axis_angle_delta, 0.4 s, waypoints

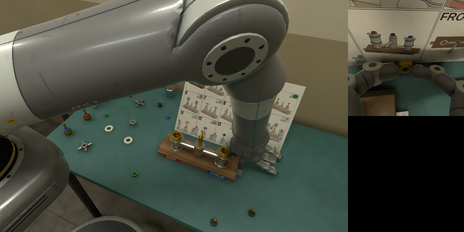R 608 -396 14, 46 -8 -89, 2 -100 10, 17, tips 0 -23 158, 30 115 165, 0 18 160, -30 113 166. Camera 72 -367 661, 62 34 -70, 49 -87 1

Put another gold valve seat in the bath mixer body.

position: -0.1 -0.1 1.6; rotation: -0.54 0.47 0.70 0.7; gripper: 0.3; thumb: 0.0 0.7 -0.3; index: 0.0 -1.2 0.8; middle: 0.0 -1.1 -0.5; ring: 0.0 -1.0 0.6
